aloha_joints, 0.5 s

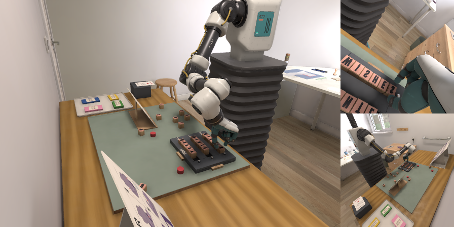R joints 17 33 86 70 -108 -91, 397 -339 65, 0 0 -100, -17 98 0, 15, tips 15 26 124, 15 68 125, 7 45 65, -10 42 57, -22 42 52. Torso joints 436. Base. Camera 1021 -719 534, -86 25 -44, 27 96 2
[0.305, 0.568, 1.502, 1.222, -1.892, -1.593, 0.15, 0.015, 0.026, 0.124, 0.015, 0.068, 0.125, 0.007, 0.045, 0.065, -0.010, 0.042, 0.057, -0.022, 0.042, 0.052, 0.436, 0.000, 0.000, 0.000]

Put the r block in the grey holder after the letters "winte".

[0.222, 0.750, 1.537, 1.381, -1.608, -1.427, 0.21, 0.015, 0.022, 0.124, 0.015, 0.071, 0.125, 0.006, 0.044, 0.074, -0.010, 0.041, 0.064, -0.022, 0.040, 0.058, 0.436, 0.000, 0.000, 0.000]
